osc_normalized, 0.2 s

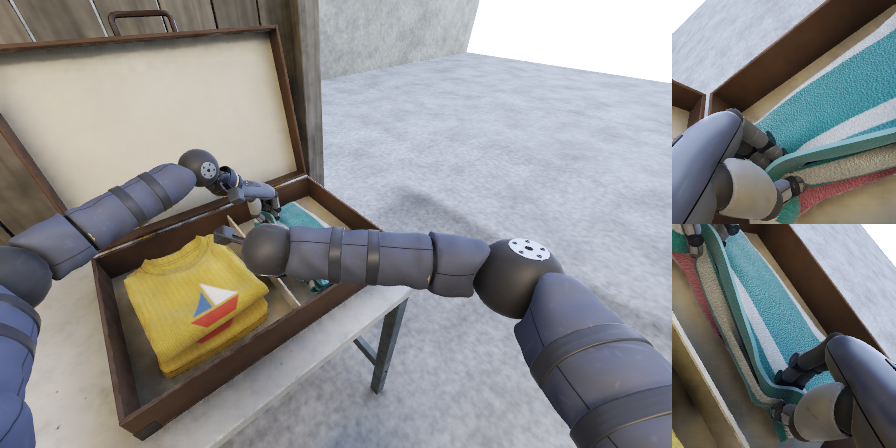R 492 153 37, 5 -1 -100, 98 -18 5, 2, tips 13 43 124, 23 59 125, 7 60 124, -10 43 56, -22 42 51. L 640 297 39, 3 -4 -100, -81 58 -4, 1, tips 21 -41 124, 19 -60 126, 3 -54 125, -13 -51 122, -28 -53 110. Base. Head 12 40. Camera 133 17 498, 75 15 -64, 20 -98 0

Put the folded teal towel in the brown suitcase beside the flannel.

[-0.007, 0.003, -0.001, 0.008, 0.004, -0.001, 1.00, -0.028, -0.241, 0.109, 0.014, 0.129, 0.041, 0.006, 0.107, 0.041, 0.003, -0.011, 0.034, 0.004, -0.012, 0.031, -0.015, 0.012, 0.002, 0.005, 0.013, 0.008, 1.00, -0.027, 0.235, 0.110, 0.008, -0.149, 0.050, -0.004, -0.111, 0.029, 0.003, -0.074, 0.003, -0.001, -0.065, 0.000, 0.000, 0.000, 0.000, 0.000, 0.000]
